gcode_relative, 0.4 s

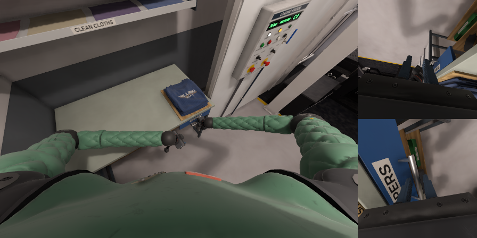R 677 -174 709, 48 29 -83, -70 -44 -56, 27. L 443 -30 856, 27 -42 -87, 85 53 0, 27. Base. Head 0 58. Camera 131 -1 1665, 52 0 -85, 0 -100 0

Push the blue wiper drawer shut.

T1 G91 G1 X-10.0 Y-6.4 Z17.1
T2 G91 G1 X-2.8 Y-1.3 Z1.7 A0.1 B0.1 C0.0 S30.0
